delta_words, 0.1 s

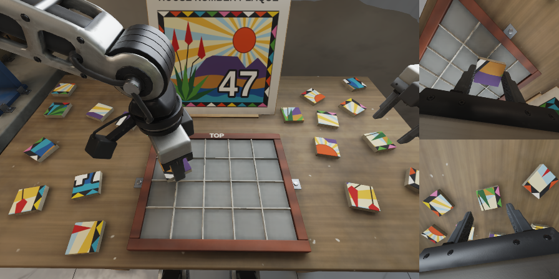R 416 322 285, 0 100 0, 19 0 -98, 66. L -71 321 188, 0 100 0, -48 0 88, 51. Base. Head -1 53. Camera 388, 0 80 61, 100 0 0

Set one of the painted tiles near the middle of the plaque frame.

R right 0 L right 14 near 7 ccw 9 close 6 B500500500
